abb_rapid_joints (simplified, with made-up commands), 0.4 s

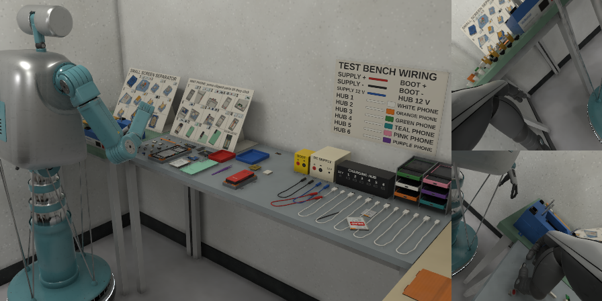R joints 22 21 -26 110 57 -90 -51, 380 -95 811, 0 0 -100, 0 100 0, 9, tips 18 30 106, 18 64 108, 7 43 74. L joints -66 -9 23 129 60 -29 -56, 80 305 720, 0 0 -100, -100 -1 0, 96, tips 15 12 123, 21 -106 124, 4 -106 125. Torso joints 296. Base. Camera -778 -1741 1543, 69 63 -36, 67 -74 -1
T_ROB_R: MoveAbsJ [22.4,21.0,-26.3,110.1,57.4,-89.8,-50.7], v10, fine, tool0;
T_ROB_R: g_MoveTo 9.2;
T_ROB_R: Set_thumb [17.6,29.7,106.5];
T_ROB_R: Set_index [17.5,64.4,107.8];
T_ROB_R: Set_middle [6.6,43.4,74.4];
T_ROB_L: MoveAbsJ [-66.3,-9.4,23.3,128.5,59.6,-29.0,-55.7], v10, fine, tool0;
T_ROB_L: g_MoveTo 96.0;
T_ROB_L: Set_thumb [15.2,12.0,123.1];
T_ROB_L: Set_index [21.2,-105.7,124.2];
T_ROB_L: Set_middle [4.1,-106.2,125.3];
Set_torso [295.9];
Set_base [0.0,0.0,0.0];

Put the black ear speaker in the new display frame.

T_ROB_R: MoveAbsJ [22.0,21.0,-26.6,109.2,57.1,-88.9,-51.5], v20, fine, tool0;
T_ROB_R: g_MoveTo 9.8;
T_ROB_R: Set_thumb [17.7,29.9,105.9];
T_ROB_R: Set_index [17.5,64.6,107.8];
T_ROB_R: Set_middle [6.6,43.4,74.5];
Set_base [0.0,-0.2,0.0];
